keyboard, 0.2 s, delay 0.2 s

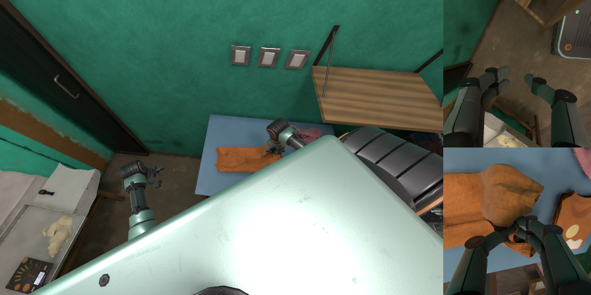R 299 755 371, 26 97 0, 97 -26 0, 0, tips 0 -10 145, 12 3 145, -12 2 146. L -343 798 234, 1 99 16, 46 14 -88, 21, tips 0 20 145, 12 -19 147, -12 -19 147. Base. Head -28 62. Camera 868, 0 88 47, 100 0 0

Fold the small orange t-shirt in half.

R> a17 r8 l2 L> x1
